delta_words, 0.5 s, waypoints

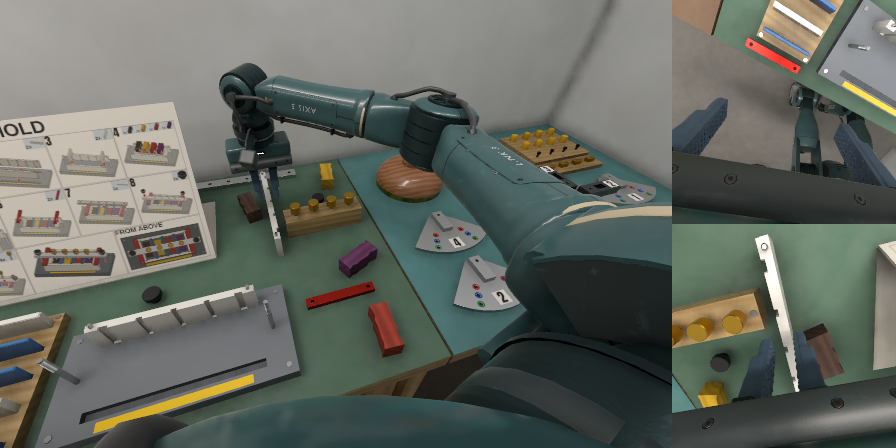R -141 373 481, 1 100 1, -95 1 -30, 20. L -420 226 5, 1 100 0, 85 -1 53, 110. Base. Camera 468, 0 69 72, 100 0 0

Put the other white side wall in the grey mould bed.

R left 2 down 53 tipaway 0 L right 0 B500500500
